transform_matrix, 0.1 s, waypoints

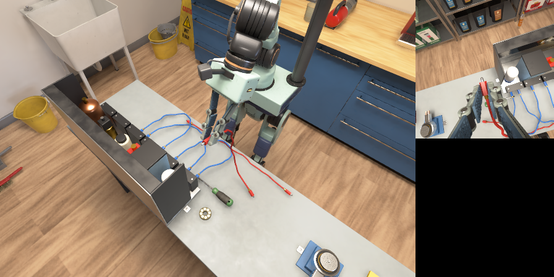R 566 173 481, 47 -2 -88, -5 -100 -1, 13. Base. Camera 831 409 976, -42 -39 -82, -66 75 -2
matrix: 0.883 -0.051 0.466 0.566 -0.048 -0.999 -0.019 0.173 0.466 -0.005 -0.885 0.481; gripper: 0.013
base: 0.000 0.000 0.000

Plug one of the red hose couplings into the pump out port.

matrix: 0.880 -0.220 0.422 0.553 -0.199 -0.976 -0.094 0.099 0.432 -0.001 -0.902 0.422; gripper: 0.000
base: 0.000 -0.001 0.000
